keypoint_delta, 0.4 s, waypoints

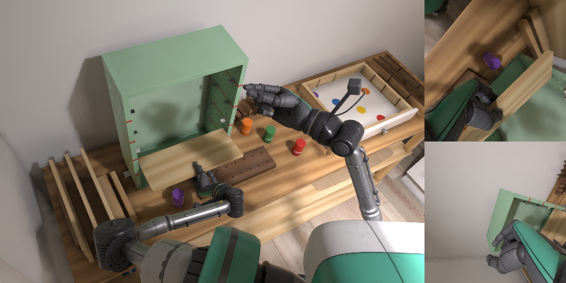R 137 529 513, -98 -21 4, -6 45 89, 9, tips 16 29 125, 15 64 125, 6 43 74, -10 40 66, -22 39 59. L 41 957 566, -41 0 91, 13 -99 6, 7, tips 16 -34 124, 22 -57 125, 4 -55 125, -12 -52 122, -27 -53 109. Base. Camera 1126, 8 81 57, 99 -10 0

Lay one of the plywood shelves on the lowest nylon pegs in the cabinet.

R500500500t500500499i500500500m500500500r500500500l500500500 L464511568499506501501492501t499480492i498512496m500504499r500503499l500499500
